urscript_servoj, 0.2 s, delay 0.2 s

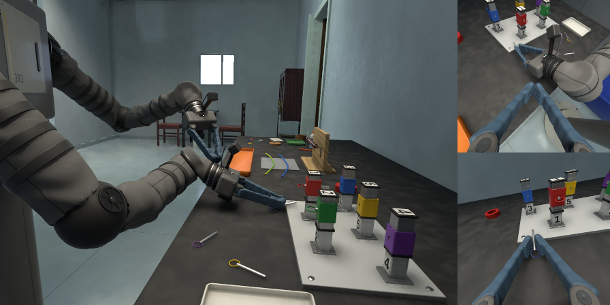R joints 36 10 -65 86 -2 -101 -65, 659 -76 838, 88 -34 -34, -36 -93 0, 4. L joints 38 41 -40 112 -128 80 -45, 526 81 924, 24 -67 -71, -94 -34 0, 0. Camera 359 -707 1103, 25 95 -20, 97 -25 2
servoj([0.6246, 0.1710, -1.1293, 1.4956, -0.0349, -1.7697, -1.1301]) # right
rq_move(246) # right
servoj([0.6573, 0.7182, -0.7058, 1.9566, -2.2418, 1.4049, -0.7910]) # left
rq_move(255) # left

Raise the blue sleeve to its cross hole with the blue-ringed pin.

servoj([0.6361, 0.1668, -1.0587, 1.5666, 0.0703, -1.8268, -1.2169]) # right
rq_move(255) # right
